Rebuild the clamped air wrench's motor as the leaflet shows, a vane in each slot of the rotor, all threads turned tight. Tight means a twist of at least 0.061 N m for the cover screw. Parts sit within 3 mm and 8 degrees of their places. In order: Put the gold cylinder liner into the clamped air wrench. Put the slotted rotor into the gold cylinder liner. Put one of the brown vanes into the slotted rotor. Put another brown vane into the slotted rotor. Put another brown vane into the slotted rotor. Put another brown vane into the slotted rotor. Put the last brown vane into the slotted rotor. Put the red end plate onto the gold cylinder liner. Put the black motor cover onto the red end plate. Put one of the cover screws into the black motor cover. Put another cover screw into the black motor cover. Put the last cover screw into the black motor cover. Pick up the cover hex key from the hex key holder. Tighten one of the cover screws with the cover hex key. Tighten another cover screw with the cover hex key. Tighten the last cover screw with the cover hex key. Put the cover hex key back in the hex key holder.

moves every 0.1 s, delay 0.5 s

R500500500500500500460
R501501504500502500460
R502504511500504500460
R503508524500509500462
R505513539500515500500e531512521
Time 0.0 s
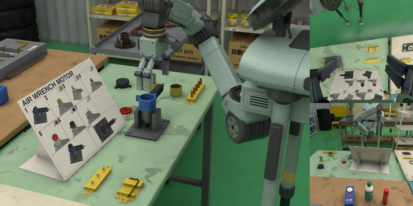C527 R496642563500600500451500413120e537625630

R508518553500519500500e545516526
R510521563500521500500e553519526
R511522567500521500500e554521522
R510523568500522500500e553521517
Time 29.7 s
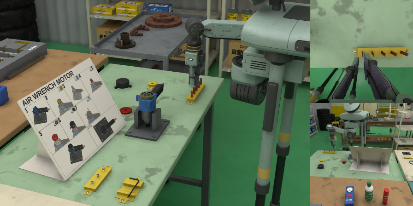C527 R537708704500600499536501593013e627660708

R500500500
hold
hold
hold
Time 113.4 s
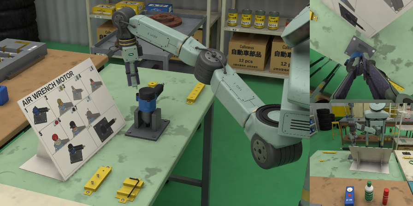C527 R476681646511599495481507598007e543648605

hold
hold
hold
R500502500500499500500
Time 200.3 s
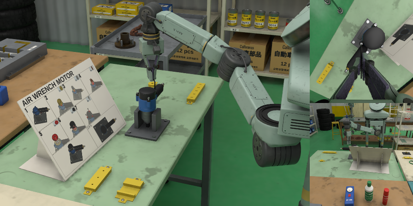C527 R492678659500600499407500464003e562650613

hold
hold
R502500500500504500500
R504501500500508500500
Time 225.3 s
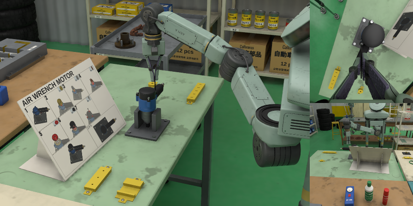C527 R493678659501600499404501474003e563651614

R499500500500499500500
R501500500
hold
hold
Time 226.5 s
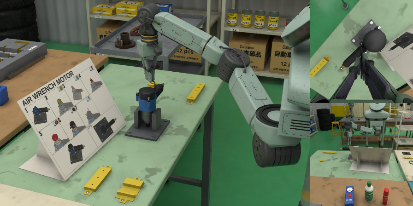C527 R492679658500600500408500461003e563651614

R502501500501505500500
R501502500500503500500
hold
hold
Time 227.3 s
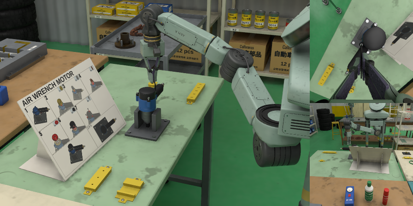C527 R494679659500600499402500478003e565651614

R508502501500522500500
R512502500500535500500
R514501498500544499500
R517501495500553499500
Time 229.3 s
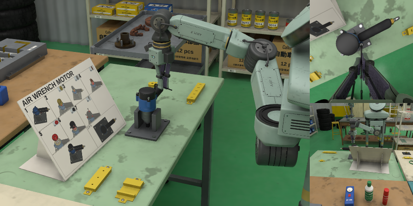C527 R501680641500600501587500550003e582641612

R485502513500558501500
R489501514500553501500
R493501514500544501500
R496501511500533501500
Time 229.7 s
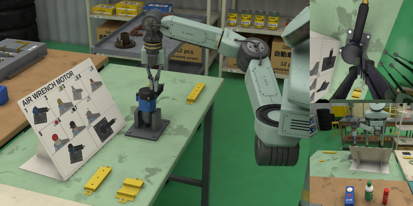C527 R493679640500600500595500469003e574640611

R498501508501522501500
R500501505501512501500
hold
hold
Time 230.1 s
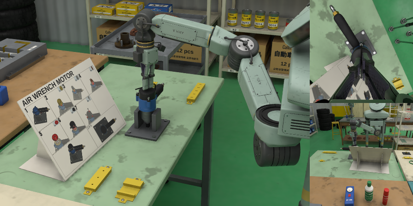C527 R487680645501600499541499409003e567638609

R501501499499494501500
R502500497499488501500
R502499497500488500500
R502498498500491500500
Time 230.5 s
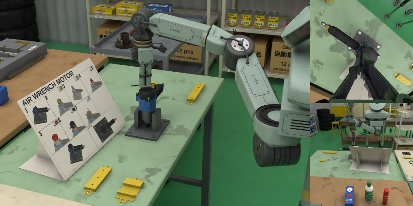C527 R486680647501600500523500403003e566637608

R502496498500491500500
R502495497500487500500
R504496493500476499500
R508497489500464500500
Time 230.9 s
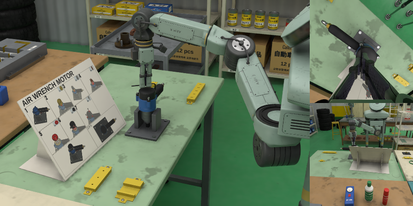C527 R487679646500600500532500405003e567637609

R513498486500453500500
R518498486500446500500
R522499486500442500500
R524498489499441500500
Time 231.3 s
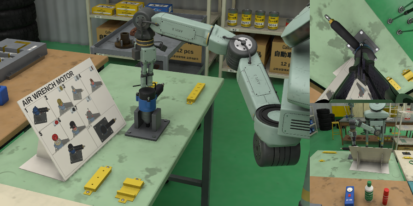C527 R487678645500600500548500412003e568637609

R524498491499441499500
R523499493500441499500
R520500496500442500500
R518500500499442500500
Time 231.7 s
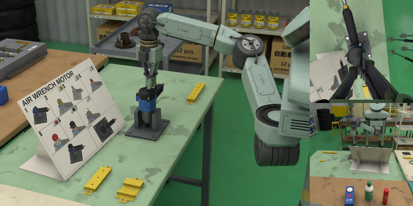C527 R493677639500600501592500462003e578638610

R513500504499441499500
R508500505500441499500e505509503
R503500507500442500500e500503501
R499499509500441500500
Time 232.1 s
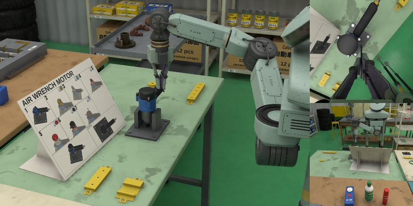C527 R504677636499600501586500552003e587643613

R493500510500441500500e491501501
R488501509501441500500e487498500
R483501509501440500500e481501501
R479501509500441501500e476507503
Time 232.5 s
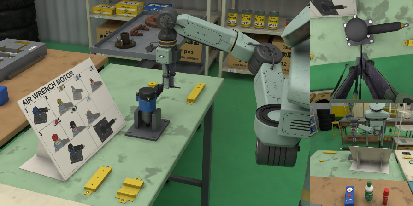C527 R508677637500600500530500596003e589647614

R475501507500441500500
R473501504501441500500e473497497
R472500502501442500500e473495495
R473500499501443501500e473499497
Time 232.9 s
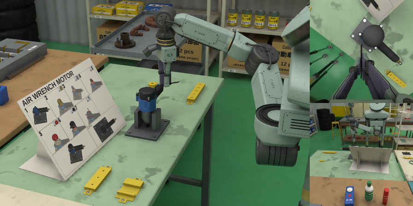C527 R505677641500600500449500586003e583647615

R476501497500448501500e476504498
R481502496500457501500
R487500497500469500500
R492500497501480500500
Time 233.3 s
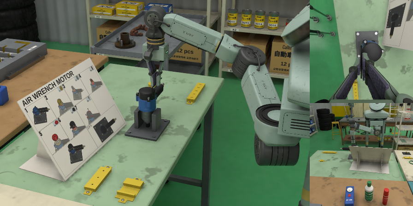C527 R494677643501600500402501520003e572648614

R495500498501488500500
R498500499500493500500
R499500499500497500500
hold
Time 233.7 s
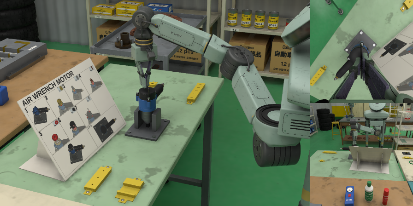C527 R485677642500600499412500453003e563649613

hold
hold
hold
hold
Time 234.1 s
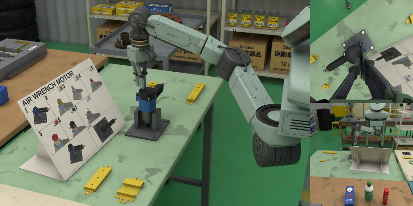C527 R483677642500600500420500440003e562649613

hold
R498500497499488500500
R496501494499476500500
R495501491500469500500
R495501491500471500500
R497500494500482500500
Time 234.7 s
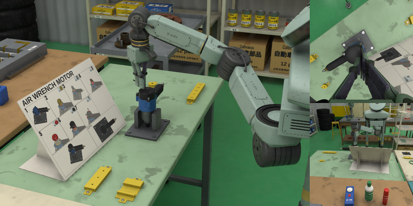C527 R483677641500600500420500440003e562649613

R498501498500493500500
R500501500
hold
R501501501500503500500
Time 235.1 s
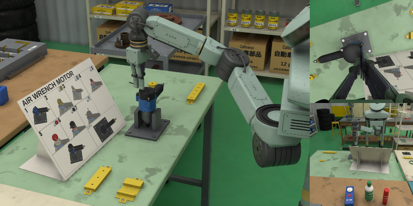C527 R481677638500600500448500415003e561650613

R501502502500505500500
R501502502500507500500
R501502502500507500500
R501502501500505500500
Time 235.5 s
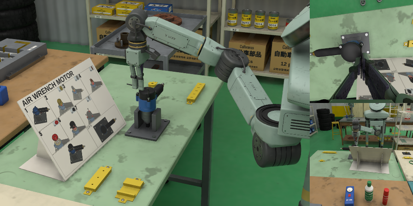C527 R481678638500600500453500412003e561650613

R501502501500503500500
R501500501500502500500
hold
R500500500
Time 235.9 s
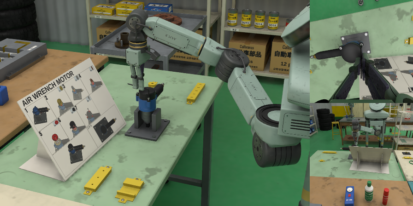C527 R481678639500600500446500416003e561650613

hold
R500500500500501500500
R502500503500510500500
R505500505500522500500
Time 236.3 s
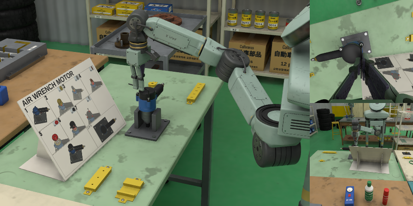C527 R482679639500600500443500418003e562651613

R509500508500536500500
R513500509500546500500
R517500508499554500500
R520500505500559499500
R521500500500561499500
R520500496500561499500
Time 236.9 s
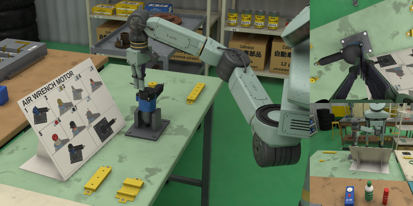C527 R483679641500600500427500432003e563650614

R518500492499560499500
R516500488499560499500
R514500485499561499500
R510500482499562499500
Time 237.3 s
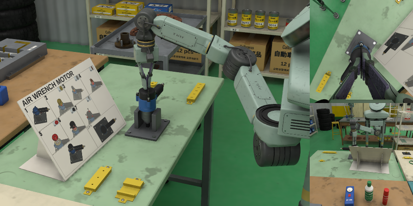C527 R490679643499600500400499503003e572648614

R506500481499561499500e512493497
R502500481499558499500e507495498
R498500481499558500500e502502501
R494500482499558500500e498499499
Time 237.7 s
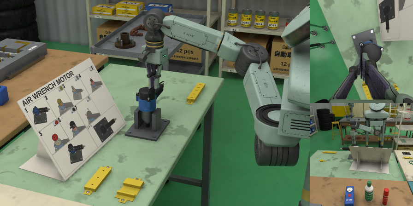C527 R497679640499600500436499577003e581645613

R490500483500559499500e494502500
R487500486500558499500e488500500
R484500488500560500500
R481500492500561501500e487490495
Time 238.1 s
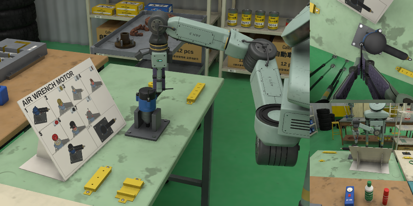C527 R499679632500600500516500599003e584642612

R480500496500561501500e484498498
R480500501500560500500e481498497
R480500505500561500500e483494494
R482500509501561500500e483500497
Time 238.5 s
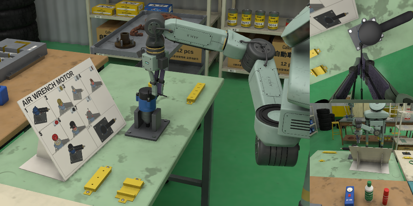C527 R494679625501600500589499545003e580641612

R484500513501561500500e484503498
R487500516501561500500
R492500517501555500500
R495500516501548500500
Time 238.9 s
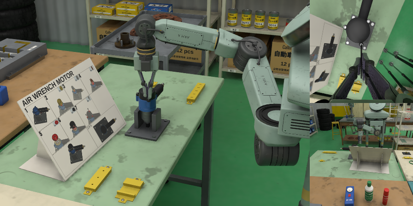C527 R486679624501600499592498461003e572638610

R499500512501535500500
R500500508501524500500
R501500505501513500500
R501500502501506500500
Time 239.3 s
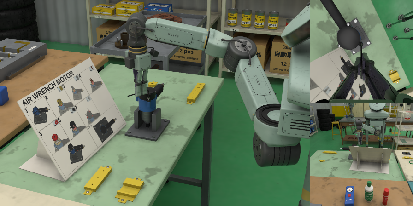C527 R481679629502600499541498409003e565638609

hold
hold
R500499499500496499500
R500498498500492499500
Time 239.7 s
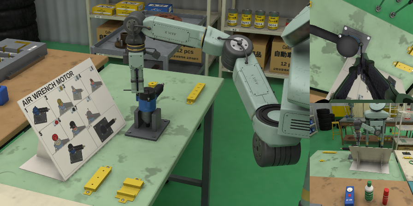C527 R480679634501600499496499400003e564637608

R501496496500487500500
R501496494500482500500
R501498490500471500500
R502499486500460500500
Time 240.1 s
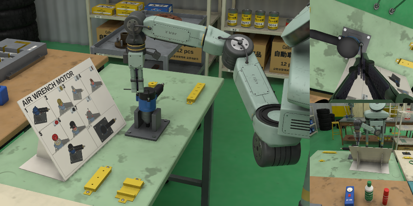C527 R480679634500600500495500400003e564637608

R506500483500451500500
R510499484499446501500
R514500486499442500500
R517500489499441500500
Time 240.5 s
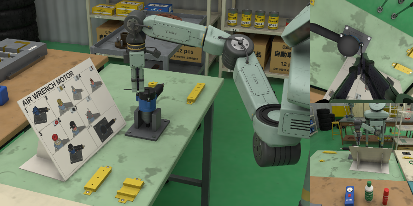C527 R480678631501600500521500402003e565637608

R520500492500441500500e518514509
R521500497500441500500e518518510
R521501501500441500500e517517509
R519500506499441499500
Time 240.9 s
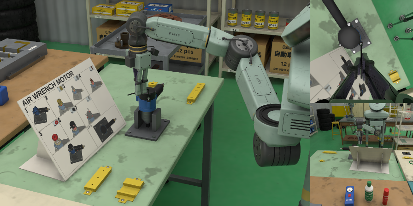C527 R484677625500600500582500443003e570639610

R518500510500441499500e514507503
R516500513500442500500e514503501
R513500516500442500500e511501500
R509500518500443500500e506498499
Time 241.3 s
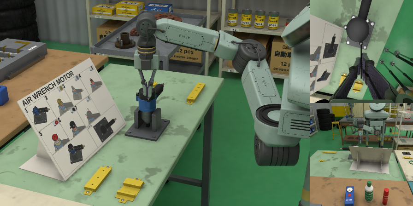C527 R491677623499600501599501512003e578645614

R505501520500441500500e501503501
R500500521500441500500e497501500
R496500521501441500500e491500500
R492499519501442500500e487502500
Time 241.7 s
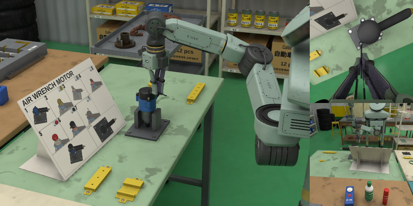C527 R498677627499600500559500581003e583648615

R490500516501443501500e484506502
R485501515500441500500e480501499
R483501512500441500500e480495496
R480499507501441500500
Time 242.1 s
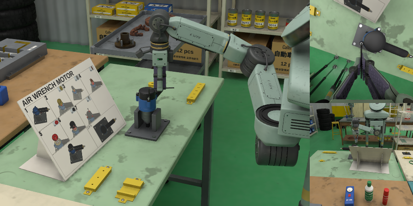C527 R500678636500600499479501598003e581648615

R480499503501441501500
R480500499501442501500
R482501497500449500500
R486500495500459500500
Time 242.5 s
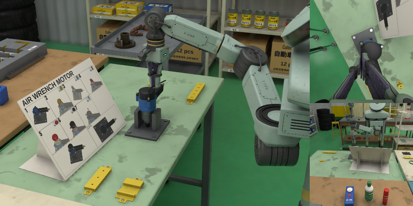C527 R495678643500600499414501552003e573648615

R490500495500469500500
R494500496501479500500
R497500497500488500500
R498500497500493501500
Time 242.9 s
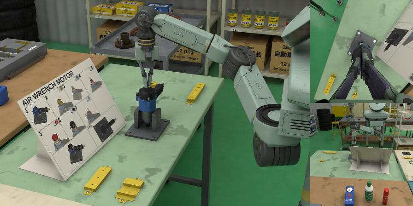C527 R486678643500600499406500465003e565649614

R500500499
R500500500500499500500
hold
hold
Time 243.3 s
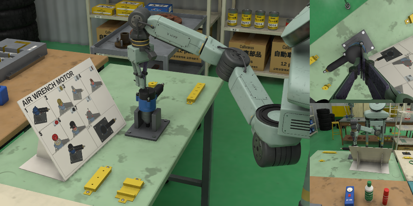C527 R483678642501600500422500437003e562650613

R502500500500505500500
R504501500500509500500
R504502501500510500500
R503502501500508500500
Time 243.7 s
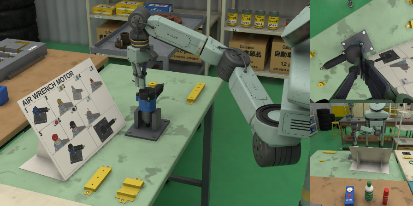C527 R483678641500600499425500434003e562650613

R502501501500507500500
R502501501500507500500
R502502501500507500500
R502502501500507500500
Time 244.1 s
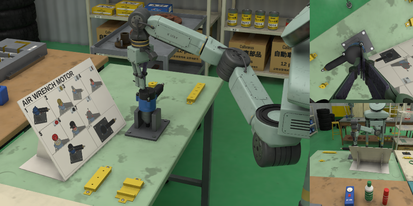C527 R484678641500600500419500442003e563650614

R502503501500506500500
hold
hold
hold
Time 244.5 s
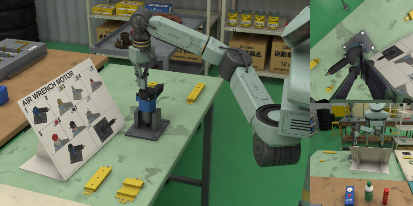C527 R485678642500600500414500449003e564650614

R499501500500498500500
R498499499500494500500
R496498498500487500500
R494497497501482500500
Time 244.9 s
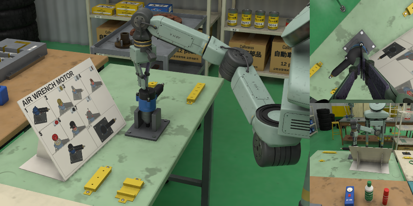C527 R485678642500600499411499455002e565650614

R495498499501487500500
hold
hold
hold
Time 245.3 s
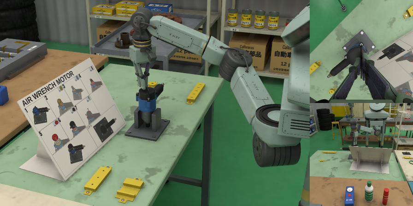C527 R485678642500600499415499447003e564650614

hold
hold
hold
R502501500500507500500
